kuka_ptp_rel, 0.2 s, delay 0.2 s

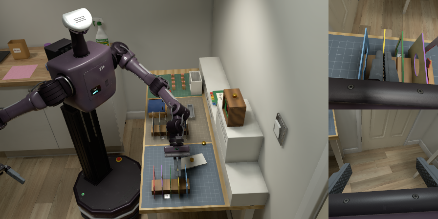R joints 117 138 -82 100 -74 29 -145, 288 -620 1079, 87 15 -46, 30 -92 25, 110. L joints 58 5 -49 59 -50 -25 -131, 673 -120 903, 43 -61 -67, -82 -58 0, 2. Torso joints 689. Base. Camera 1110 -780 1879, -47 63 -61, 82 56 -5

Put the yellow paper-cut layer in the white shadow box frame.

L: PTP_REL {A1 0.76, A2 -0.02, A3 0.44, A4 0.46, A5 -1.13, A6 -0.45, A7 0.97}
L: GRIP(0.2)
